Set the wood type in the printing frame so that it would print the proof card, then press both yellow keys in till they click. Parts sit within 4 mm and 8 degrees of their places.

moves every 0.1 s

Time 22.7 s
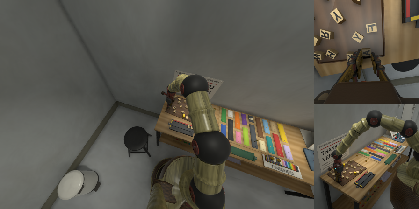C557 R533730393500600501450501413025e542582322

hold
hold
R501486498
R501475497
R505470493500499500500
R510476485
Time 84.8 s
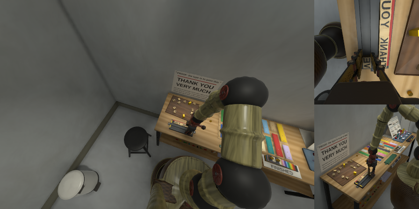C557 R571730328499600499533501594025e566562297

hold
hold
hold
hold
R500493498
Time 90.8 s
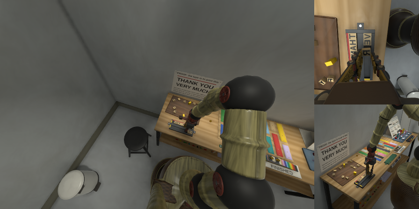C557 R566722330500600500469500405025e561556292

R500502497500502500500
hold
hold
hold
hold
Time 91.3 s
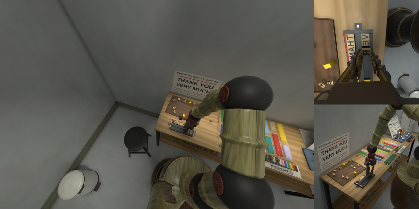C557 R566723329500600500468500405025e561556292

R501506500
R502512499
R502512499
R501508499
R502506498
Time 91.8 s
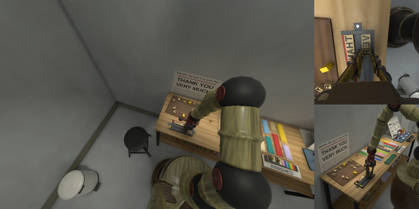C557 R566728329500600500468500405025e562560295

R503506497
R503503498
R502501498
hold
hold
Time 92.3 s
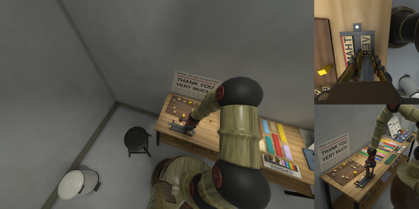C557 R567730329500600500468500405025e563562297

hold
R501499498500501500510
R501499498500500500508
hold
hold
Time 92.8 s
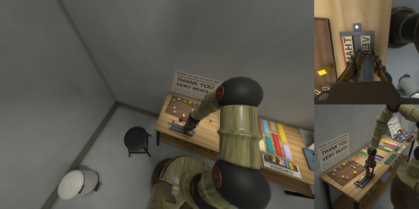C557 R567730329500600500468500405030e563562297

R502499499
hold
R501493499
R501483499
R500478503500502499500
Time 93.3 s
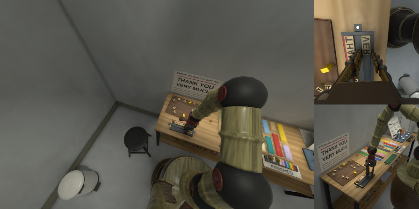C557 R567726329500600500467500406033e562560294

R497481509500504500500
R493488522500508500500
R489494536500513500500
R485497547500517500500
R483498553500520500500
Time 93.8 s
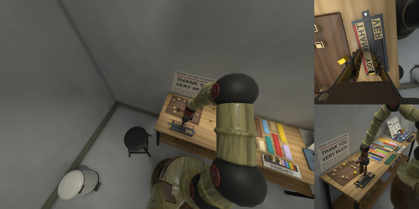C557 R561722347501600500447500415033e558559298

R482498556501521500500
R482498557501521501500
R482498557501521501500
R483498556501521500500
R483498553501520500500
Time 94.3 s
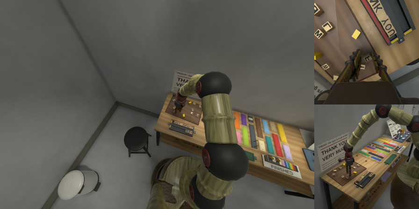C557 R552722375501600499420500440033e552570311

R485498548502518501500
R489498537502514501500
R493498523501509500500
R497498511501505500500
R499498504
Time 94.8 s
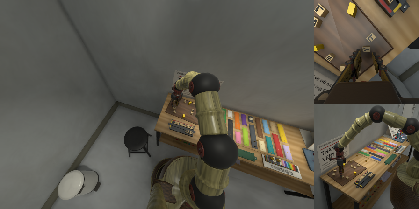C557 R546722393501600499408500460033e550577319

hold
hold
R501507499
R501516499
R501519498
